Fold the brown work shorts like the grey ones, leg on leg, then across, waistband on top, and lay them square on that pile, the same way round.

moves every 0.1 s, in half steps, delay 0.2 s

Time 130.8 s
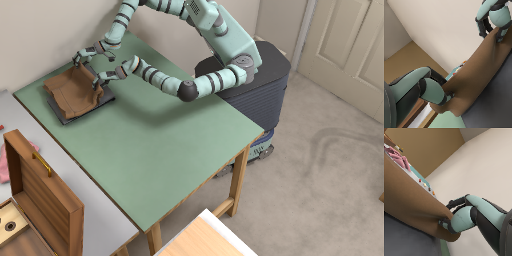C551 R365830600447582478424443469003t518532603i525548604m503548605e434788685 L393830564447582478575558531002t511464602i515450605m504449606e496805537

R513514509502500496500 L515514509500500496500
R513512509502500496500 L513512509502500496500
R513512507i492484493 L511512509502500496500
R511510507500500496500 L511510507
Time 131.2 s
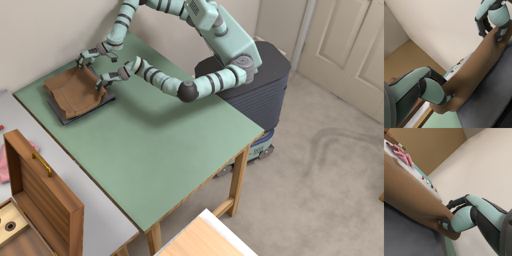C551 R368834602449584479423445468003t518532603i525548604m503548605e434789687 L396834566449583479577555532002t511464602i515450605m504449606e496805536

R507508507t499528485 L511510507502500498500
R508506505502500498500t499529485m501489494 L510508505
R508504505i492484492 L508504505500500498500
R506500503
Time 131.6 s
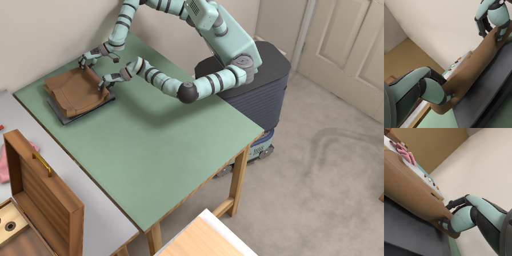C551 R369837604451585480421447468003t518532603i525547604m503548605e434790688 L398837568451585480578553533002t511464602i515450605m504449605e496806536

Ri495481491
hold
hold
hold
